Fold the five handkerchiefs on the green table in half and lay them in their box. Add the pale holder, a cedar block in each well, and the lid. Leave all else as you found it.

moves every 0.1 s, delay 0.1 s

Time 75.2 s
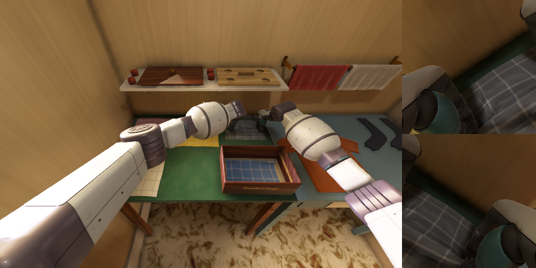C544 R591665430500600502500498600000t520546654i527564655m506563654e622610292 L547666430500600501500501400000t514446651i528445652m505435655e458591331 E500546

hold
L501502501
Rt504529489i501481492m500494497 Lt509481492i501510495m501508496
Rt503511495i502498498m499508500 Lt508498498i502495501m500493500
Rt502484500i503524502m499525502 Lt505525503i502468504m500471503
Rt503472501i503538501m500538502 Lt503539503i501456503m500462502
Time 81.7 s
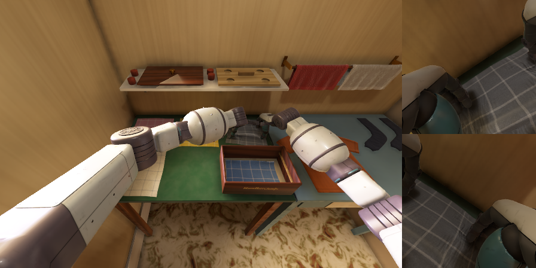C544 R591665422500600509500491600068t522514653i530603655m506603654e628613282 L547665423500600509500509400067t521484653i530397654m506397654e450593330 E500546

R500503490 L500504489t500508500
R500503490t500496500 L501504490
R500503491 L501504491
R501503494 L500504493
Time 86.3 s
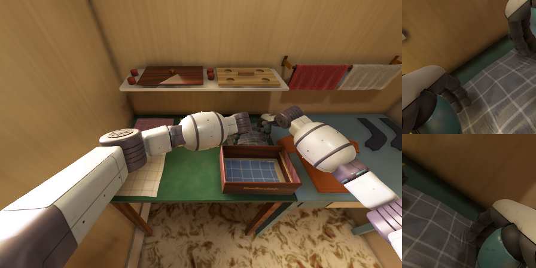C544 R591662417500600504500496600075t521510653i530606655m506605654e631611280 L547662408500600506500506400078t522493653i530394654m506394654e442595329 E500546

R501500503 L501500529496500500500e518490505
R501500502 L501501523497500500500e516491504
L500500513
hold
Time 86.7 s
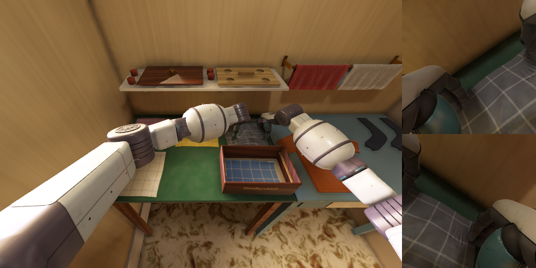C544 R591662418500600501500499600075t521510653i530606655m506606654e630611282 L547662418500600501500501400076t522491653i530394654m506394654e448591330 E500546

hold
R500501500
hold
hold
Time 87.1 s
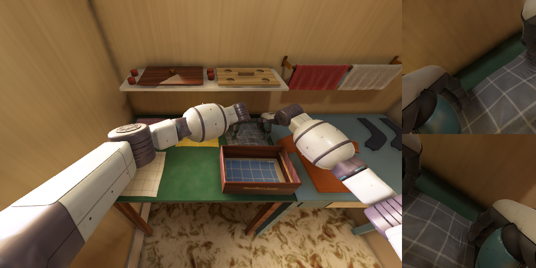C544 R592662418500600502500498600075t521510653i530606655m506606654e630611282 L547662418500600501500501400076t522491653i530394654m506394654e449591331 E500546

R500501500
R500501500
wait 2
R500501500500499500500t500505500i500497500m500497500 L500500497500499500500t500494500i500505500m500503500
R500501499500498500500t500506500i500496500m500495500 L499500494500498500500t500493500i500506500m500505500
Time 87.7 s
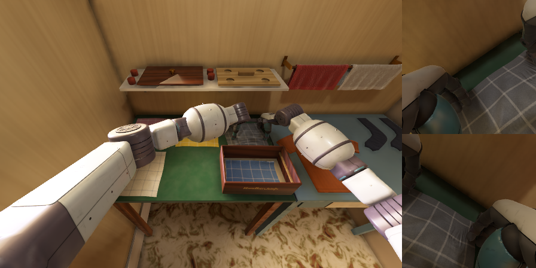C544 R592662418500600502500498600075t521510653i530606655m506605654e630611282 L547662418500600501500501400076t522491653i530394654m506394654e449591330 E500546

R499501498500496500500t500506500i500496500 L499501491500496500500i500506500
R499501498500495500500t500504500i500495500m500496500 L499502490500495500500t499496500i500504500m500505500
R499502498500495500500i500498500m500499500 L500503490500495500500t500494500i499504500m500501500
R499503498500496500500t501511499i500493499m500497499 L499503491500496500500t500500501i500501500m500501500
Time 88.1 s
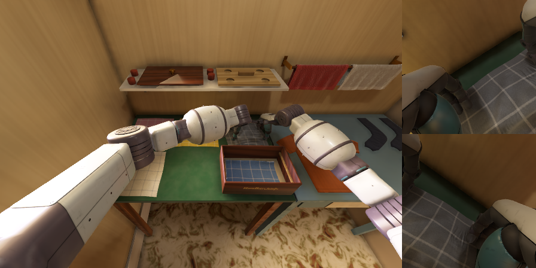C544 R591662417500600502494498600063t521516653i530600655m506600654e631610282 L547662414500600502506502400063t521484653i530401654m506400654e448593330 E500546

R499504499t500500501i500499500m499500500 L500504494t500497500i500502500m500502500
R499505499t500506500i500494500m500496500 L500505496500499500500t500501500i500499500m500501500
R500506500t499496500i500502500m500500501 L500507499
R500508500 L500508500
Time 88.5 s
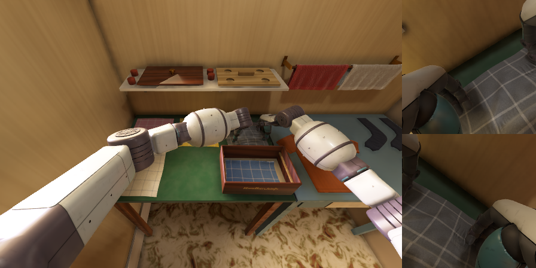C544 R591664417500600502491498600055t522521653i530596655m506598654e631610281 L547664412500600502509502400059t522482653i530402654m506401654e447594329 E500546

R500508500t500496500i500503500m500501500 L500508500
R500506500 L500506500
R500504500
L500503500
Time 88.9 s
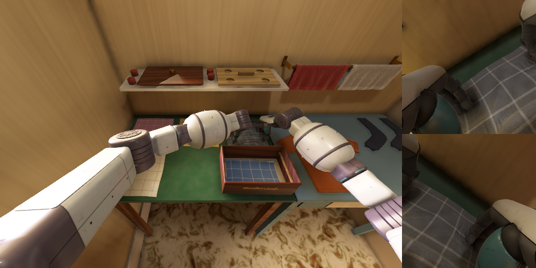C544 R591666417500600502491498600060t521518653i530599655m506598654e630611282 L547666412500600502509502400060t522482653i530401654m506401654e448596329 E500546

hold
Lt499501501
Rt501498500 Lt500502501
Rt500504500i500497500m500497500 Lt500498500i500503500m500503500
Rt500505500i500495500m500495500 Lt500496500i500505500m500505500
Ri500495500
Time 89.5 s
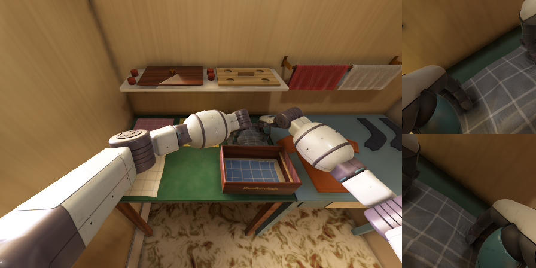C544 R591666417500600501491499600058t521518653i530597655m506598654e630611282 L547666412500600501509501400058t521481653i530403654m506402654e448596329 E500546

Ri500495500m500495500 Lt500496500i500504500m500505500
Rt501505500i500495500m500495500 Lt500496500i500504500m500505500
Ri500495500m500495500 Lt500496500i500504500m500505500
Ri500495500m500495500 Lt500495500i500504500m500505500
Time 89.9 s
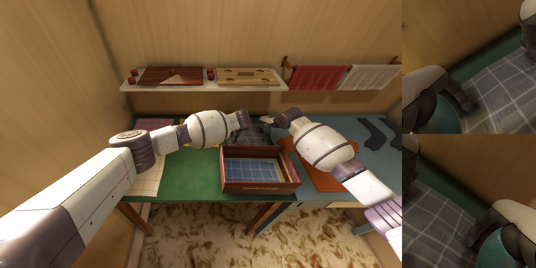C544 R591666417500600501491499600051t521520653i530592655m506591654e630611282 L547666412500600501509501400050t521480653i530408654m506409654e448596329 E500546

Rt500505500i500495500m500495500 Li500504500m500505500
Rt500505500i500495500m500495500 Lt500494500m500505500
Rt500506500i500494500m500495500 Lt500494500i500503501m500505500
R500504501501499500500i500494500m500495500 Lt500493500i500503501m500505500
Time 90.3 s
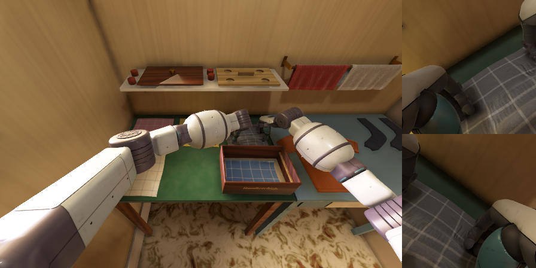C544 R591666417500600501492499600044t521521653i530587655m506585654e630611282 L547666412500600501509501400044t521478654i530413654m506415654e448596329 E500546

Rt501507500i500494500m500495500 Lt500493499i500504500m500505500
Rt501507500i500494500m500495500 Lt500498499i500506499m500505500
Rt501507500i500494500m500495500 Li500506500m500505500
Rt501508500i500494500m500495500 Lm500505500
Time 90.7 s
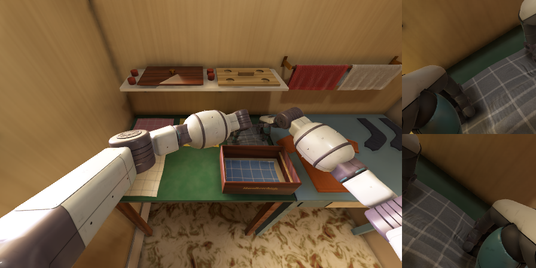C544 R591666417500600502491498600035t521523654i530579655m506579654e630611282 L547666412500600501509501400035t521475653i530418654m506421654e448596329 E500546

Rt500509499i500494499m500495500 Li500504500m500505500
Rt500509499i500494499m500495500 Li500506500m500505500
Rt500510499i500494500m500495500 Li500506500m500505500
Rm500495500 Li500506500m500505500
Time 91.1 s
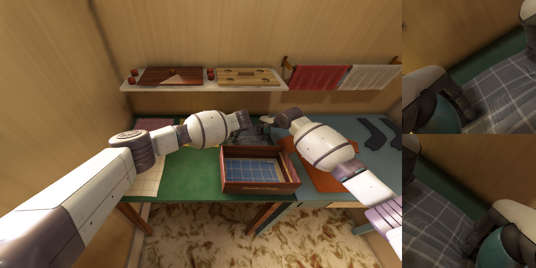C544 R591666417500600501491499600024t521528654i530572654m506572654e630611282 L547666413500600502509502400030t521476653i530423655m506428655e448596329 E500546

R501503501t501508500i500496500m500495500 L500502500i500508499m500505500
Rt501508500i500494500m500495500 Li500508499m500505500
R500502501t501508500m500495500 L500501500i500507500m500505500
Rt500509500i500494500m500495500 Li500506500m500505500
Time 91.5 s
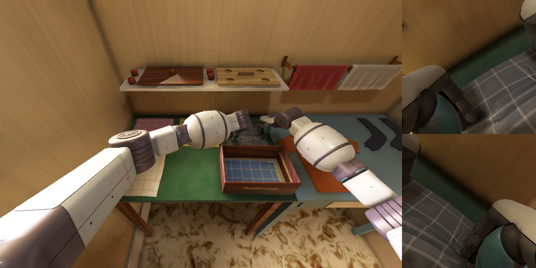C544 R591666417500600502491498600012t521533654i530567655m506566655e630611282 L547666412500600502509502400022t521475653i530431655m506434655e448596329 E500546

Rt500509499i500494499m500495500 L500500501i500506500m500505500
R500502500t500509499i500496499 Lt500496500m500500499
Rt500509499 Lt501486499i500508497m500503498
Rt500509499 Lt502476496i499514494m500506497
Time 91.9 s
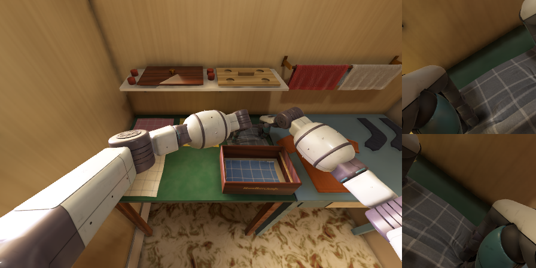C544 R591666417500600502491498600001t521540654i530561654m506562655e630611281 L547666412500600502509502400016t521473653i530437655m506438654e448596329 E500546

Rt501513497i500494498m500495498 Lt503472493i499516492m500509496
Rt502523493i499487495m500492496 Lt502479494i499513495m500508497
Rt504531488i499482492m501489494 Lt502481494
Lt502481494i499514494
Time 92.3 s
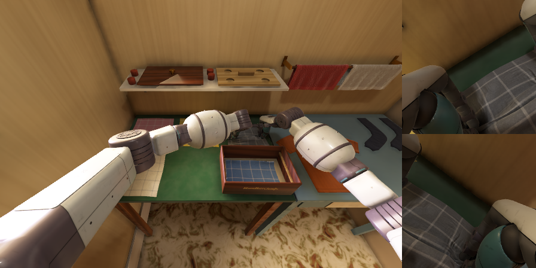C544 R591666417500600502491498600000t520542654i530560654m505561655e631611281 L547666412500600502509502400000t522459651i531443653m506446651e448596329 E500546

L500501500t502479493
Rm501491495
Lm501502499
Rt506530489
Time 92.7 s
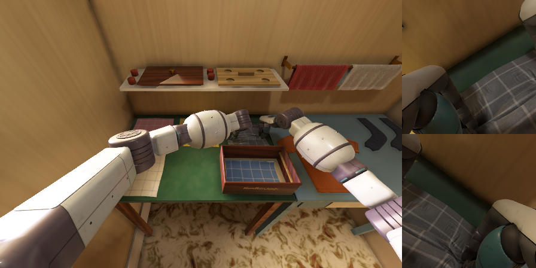C544 R591666417500600502491498600000t518542654i526561654m506560655e630611281 L547666412500600502509502400000t519459651i527443653m506445652e448596329 E500546

hold
hold
R502499500500501500500 L500498500
R502496499 L500495501e498494503
R502491499500501500500 L499490502500501500500
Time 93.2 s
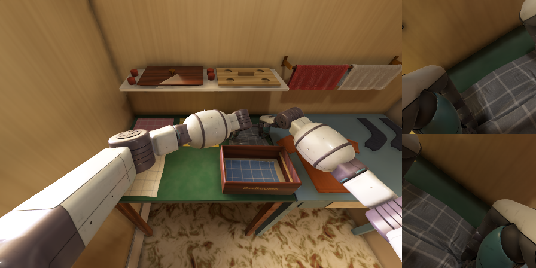C544 R591665417500600502491498600000t518542654i526561654m506561655e630611281 L547665412500600502509502400000t519458651i527443653m506445652e448596328 E500546

R501487498500501500500 L499487502500502500500
R501484497500502500500 L499485501500502500500
R501484497500502500500 L499485501500502500500
R501485497500502500500 L498484502500502500500
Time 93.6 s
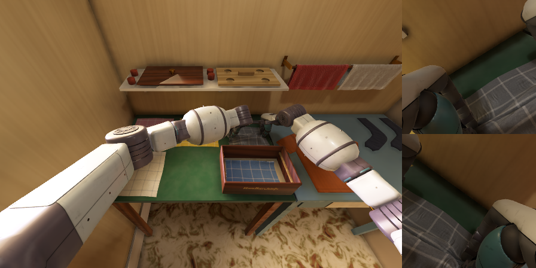C544 R591660416500600502494498600000t518542654i526561654m506561655e632610280 L547660413500600502507502400000t519458651i527443653m506445652e446593330 E500546

R501487497 L499486502500502500500
R501489498500501499500e505493501 L499488502
R501492499499501499500 L499492501500501500500
R501495499 L499496500
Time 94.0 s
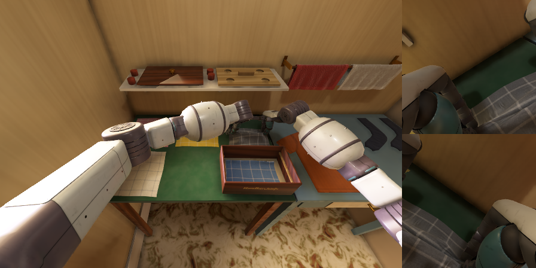C544 R591655415500600502495498600000t518542654i526561654m506561655e634608280 L546654414500600502505502400000t519458651i527443653m506445652e445590331 E500546

hold
R501501500500500500500
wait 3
R501496499 L500496499
R501491497500501500500 L500491498500501500500
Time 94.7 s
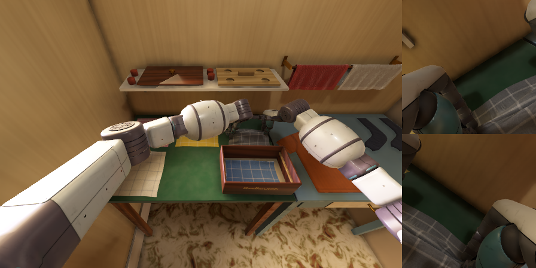C544 R591654415500600502496498600000t518542654i526561654m506561655e634607280 L546654414500600502504502400000t519458651i527443653m506445652e444590331 E500546

R501484495501502500500 L499484496500502500500e493491504
R501481492501502500500 L499481494500503500500e491489504
R501477491501502500500 L498477493
R501476489 L498476491501502500500
